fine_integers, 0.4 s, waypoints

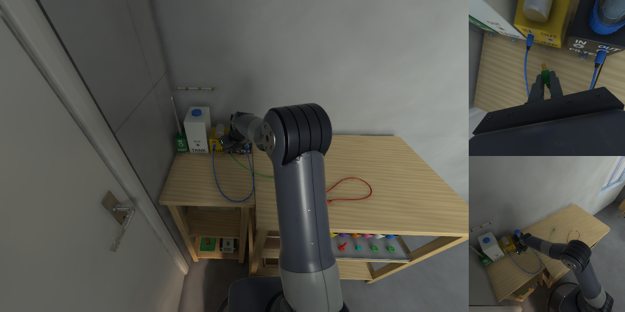R 640 213 102, 34 29 -90, 53 -85 -7, 14. Base. Camera 24 158 658, 72 3 -69, 4 -100 0
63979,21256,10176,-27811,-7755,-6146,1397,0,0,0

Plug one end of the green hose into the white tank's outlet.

65629,29335,10176,-29287,-2469,-6606,38,22,17,1
